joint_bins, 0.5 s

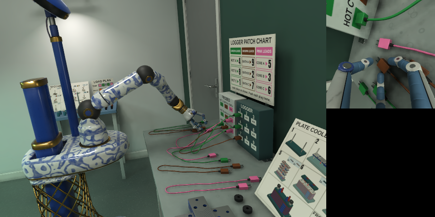R joints -2 60 34 87 76 -47 113, 703 172 24, 66 -19 -72, -70 19 -69, 40, tips 0 -28 147, 24 13 147, -25 14 147. Torso joints 527. Base. Camera 257 -1191 547, 14 95 -26, 98 -18 -10

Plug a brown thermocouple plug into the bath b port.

128 129 127 127 127 128 129 58 128 132 128 123 126 128 132 126 128 128 128 128 128
